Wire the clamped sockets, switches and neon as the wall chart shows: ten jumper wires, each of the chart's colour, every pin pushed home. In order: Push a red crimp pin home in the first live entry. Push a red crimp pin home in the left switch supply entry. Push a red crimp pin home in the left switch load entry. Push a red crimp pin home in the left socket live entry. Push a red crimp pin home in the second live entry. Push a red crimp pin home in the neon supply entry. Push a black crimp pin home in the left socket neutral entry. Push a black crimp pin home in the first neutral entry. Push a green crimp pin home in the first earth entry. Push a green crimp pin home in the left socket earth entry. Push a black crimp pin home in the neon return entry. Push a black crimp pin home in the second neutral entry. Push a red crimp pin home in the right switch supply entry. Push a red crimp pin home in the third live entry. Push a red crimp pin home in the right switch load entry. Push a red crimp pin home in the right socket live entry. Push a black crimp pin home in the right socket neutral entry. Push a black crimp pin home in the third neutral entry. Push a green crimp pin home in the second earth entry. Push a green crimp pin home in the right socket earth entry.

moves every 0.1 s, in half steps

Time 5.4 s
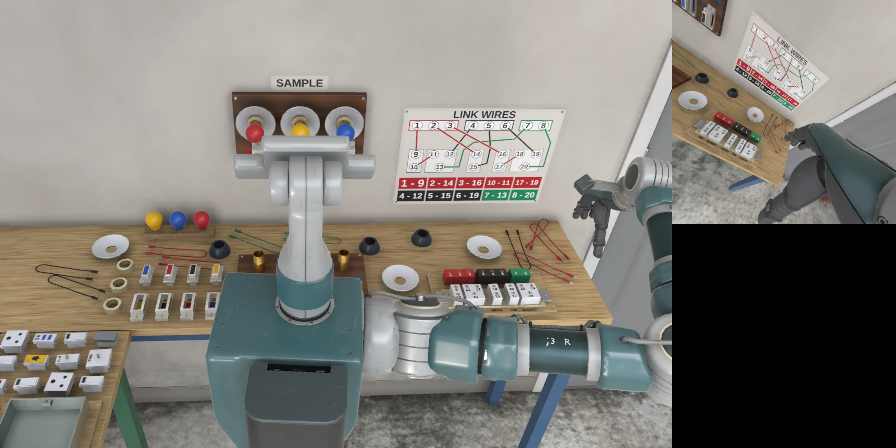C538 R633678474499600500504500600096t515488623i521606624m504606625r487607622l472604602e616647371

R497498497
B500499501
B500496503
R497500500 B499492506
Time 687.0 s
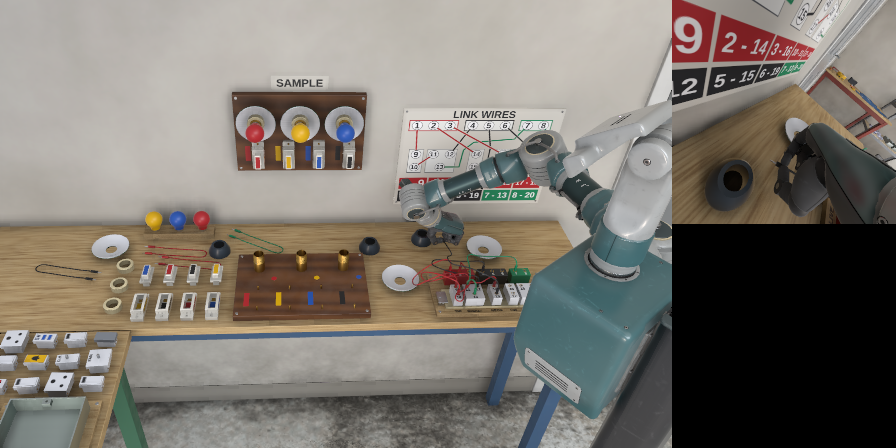C538 R586757556508599509595490528000t517538606i519552608m507545563r490542556l478542551e625668526

hold
Ri503487491m500501500r500502499
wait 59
R500476494499504499500
R503450491496510499500
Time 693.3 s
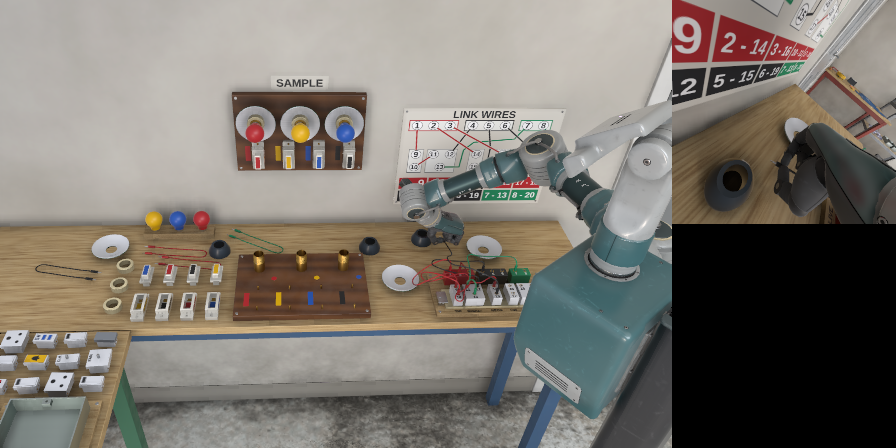C538 R586756556508599508596490527000t517538606i519552608m507545563r490543556l478542551e626668526

R507424484490522499500
R511412474484534499500
R517416469479546499500t502516491i503485490e513466501
R520430463472556500500t503518489i504483488e508466500
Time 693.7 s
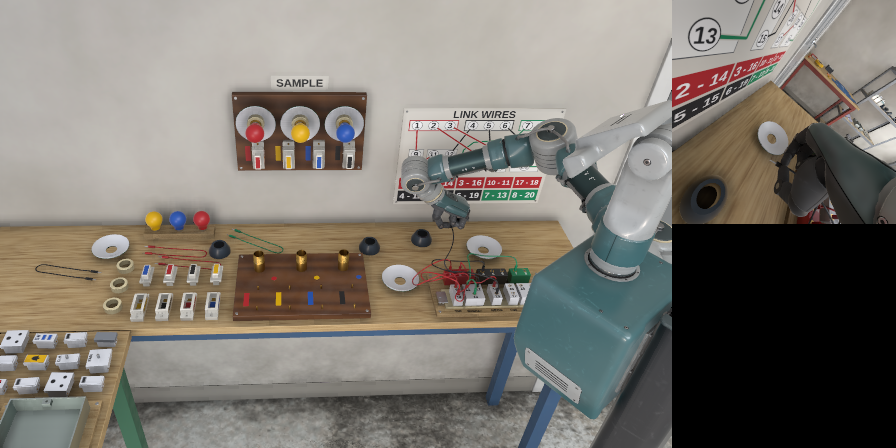C538 R588741552510600499599491510000t517538606i519552608m507545563r490543556l478542551e629660527

R524452462469562503500t503521486i504481485e521484501
R524470462469564509500t504523484i505479483e534502505
R525486463469564512500t504525481i506477480e551516505
R528490463470564516500t505527478i506475477
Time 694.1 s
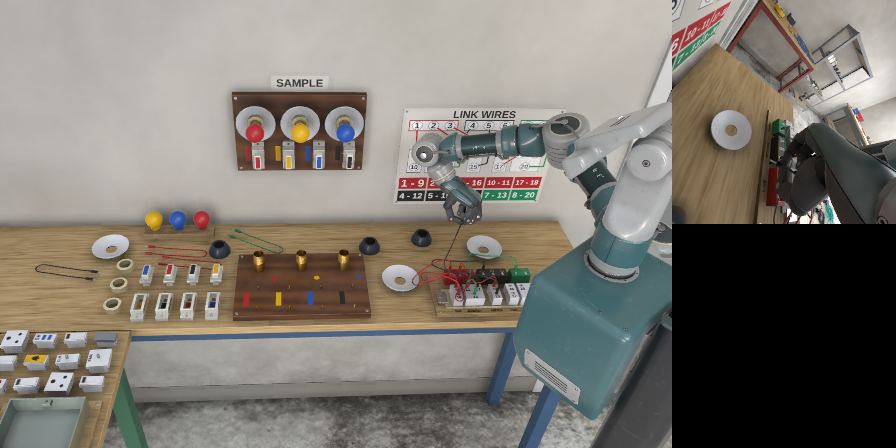C538 R592732544500597475595492469000t517538607i519552608m507545563r490543556l478542551e637659527

R528496463473562519500
R528498463473562521500
R528502463476562524500
R531506463480560528500
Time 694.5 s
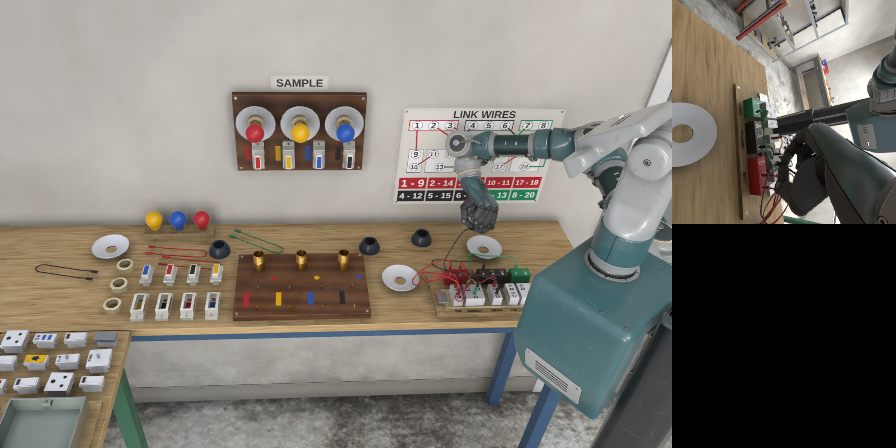C538 R597731535468587463568494427000t517539607i519552608m507545563r490543556l478542551e657663527

R531510463483560531500
R531514463486560534500
R531524466490560535500
R531530466495558534500
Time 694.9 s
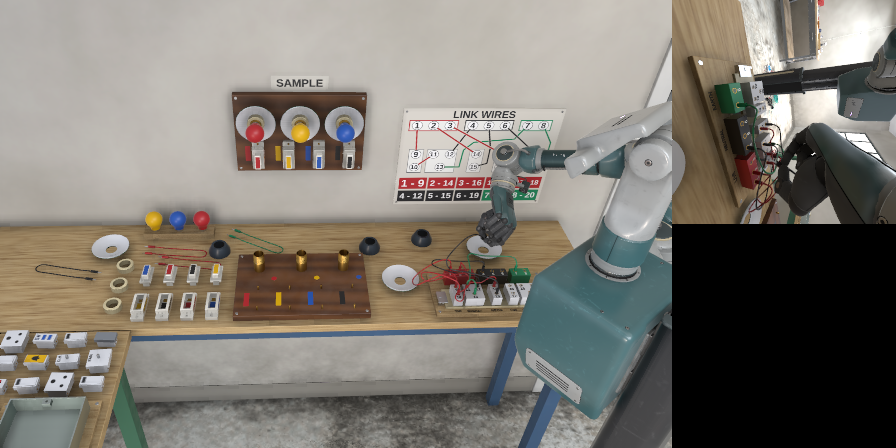C538 R603734529435572476532497405000t517539607i519552608m507545563r490543555l478542551e683667518

R527536470497552531500
R521538473502544527500
R515536479503532520500
R511526483502520513500
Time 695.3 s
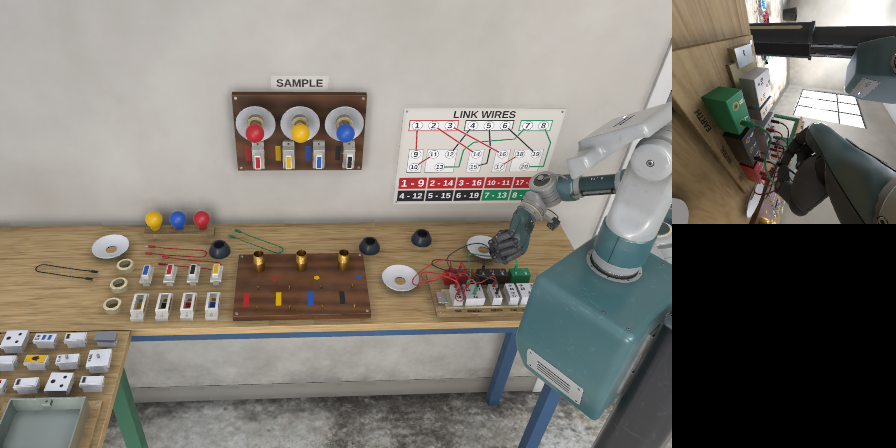C538 R607741525419558500501500400000t517539607i519552608m507545563r490543555l478542551e699669507

R506514489500510506500t504526480i506476479
Rt504522484i505479483m500500499r500501499l500501499
R500500497t503519488i504482487m500501498r500501498l500501498
R500500497t502515491i503486490
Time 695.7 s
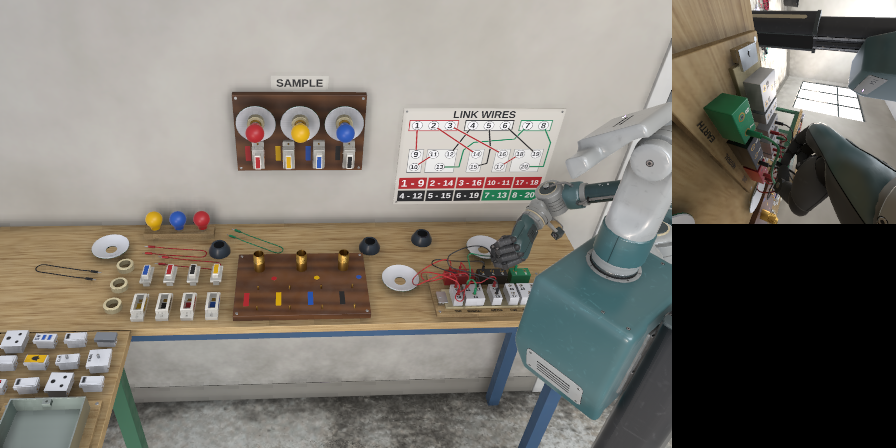C538 R607742524417556503496500400000t517539607i519552608m507546562r490544555l478543550e701669506

Rt502514491r499500500l500499500
Rm500499501
hold
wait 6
Rm500500501r500500501l501500501
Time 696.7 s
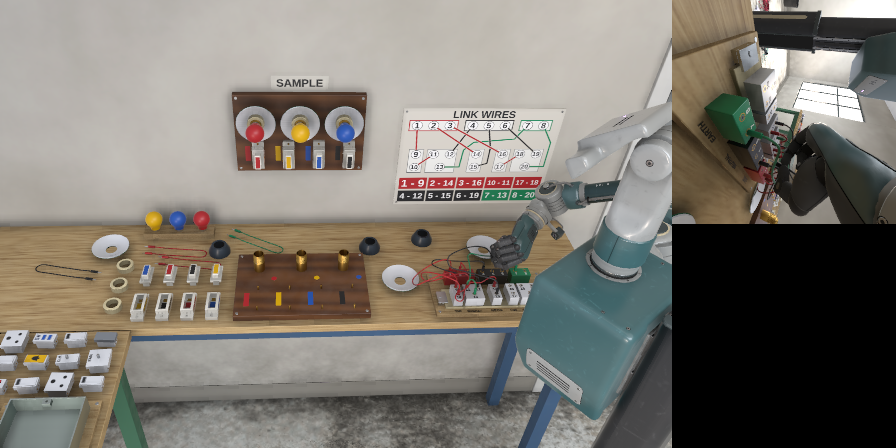C538 R607743524417556503496500400000t517538607i519552608m507545562r489544555l478542550e701669506

hold
hold
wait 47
R500500497500500508500
R503502497502500518500
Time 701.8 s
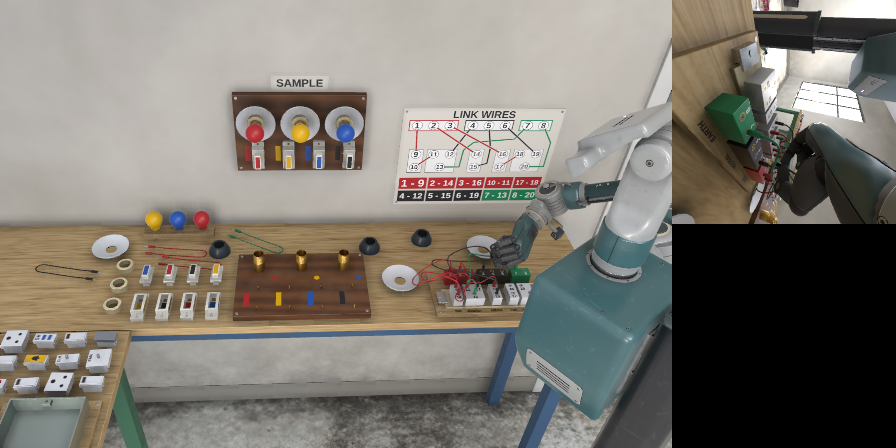C538 R607742524416555503496500400000t517538607i519552608m507545563r489544556l478542551e701669506

R506504497500500528500
R507506496500500531500
R506510494500500534500
R504510496500500534500
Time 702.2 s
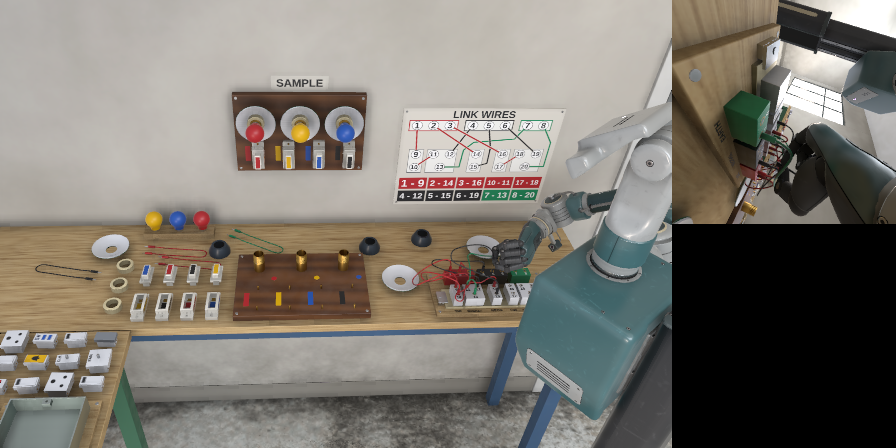C538 R608743524406535503496499400000t517538607i519552608m507545563r489544556l478542551e700671506

R504510499500500528500
R503510497500500520500
R501512496500500511500
R501510496500502506500
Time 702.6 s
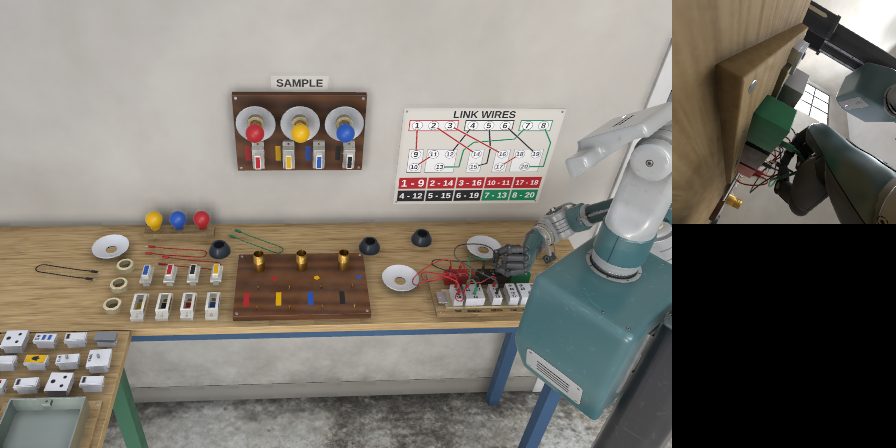C538 R609745524402520503496498400000t517538607i519552608m507545563r489544556l478542551e697675508

R500506497
R500500497501500501500
hold
hold
